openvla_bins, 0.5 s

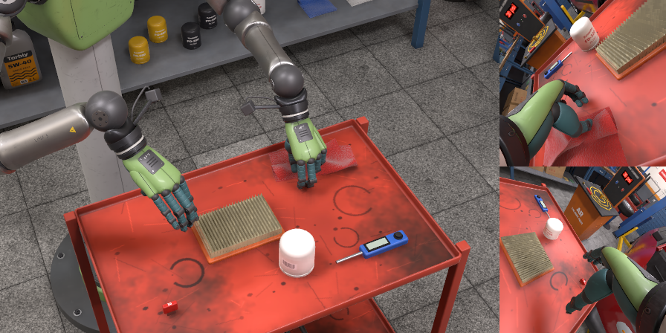R -154 71 1438, 2 69 72, 81 41 -42, 96, tips 15 -12 123, 21 106 124, 4 106 125, -13 107 122, -28 104 102. L 113 21 1720, 3 69 73, -38 -67 64, 34, tips 15 -21 124, 24 -70 126, 6 -70 125, -10 -40 66, -21 -39 59. Camera 1275, -2 -69 -72

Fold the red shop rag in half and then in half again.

128 128 128 128 128 128 255 128 128 128 128 128 128 128 128 128 128 128 128 128 128 128 125 125 132 128 128 128 154 129 133 128 128 125 128 128 125 128 128 128 128 128 128 128
